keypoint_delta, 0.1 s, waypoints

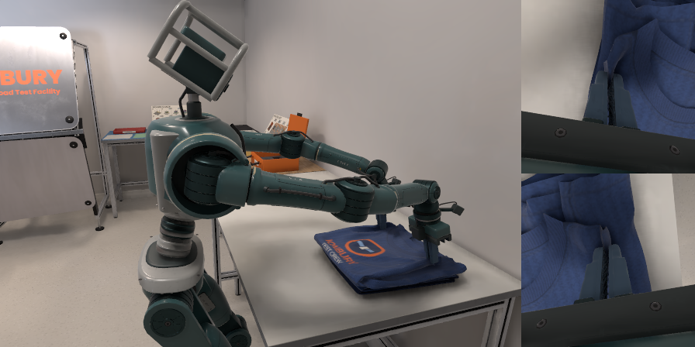R 490 505 849, 23 97 0, 25 -6 -97, 4. L 421 504 1068, 21 97 11, 27 5 -96, 4. Base. Camera 581, 0 28 96, 100 1 0

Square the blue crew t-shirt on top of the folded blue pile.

R502497499498501506500501497 L502497502498500502500501494 B500499500
